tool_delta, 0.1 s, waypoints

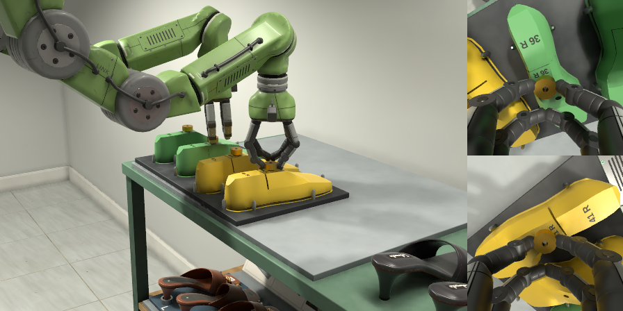R 75 370 1177, 0 100 7, -100 0 3, 20, tips 18 -18 146, 18 18 146, -18 5 142, -18 -5 142. L -34 369 1363, 6 100 1, -11 0 99, 20, tips 18 18 146, 18 -18 146, -18 -4 141, -18 6 141. Base. Camera 474, 0 29 96, 100 0 0

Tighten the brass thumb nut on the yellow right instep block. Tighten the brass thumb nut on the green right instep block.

R501496500502500529486t500524488i500466482m500480488r500520488 L499496500502500530486t500475488i500535482m500520489r500480489 B500500500
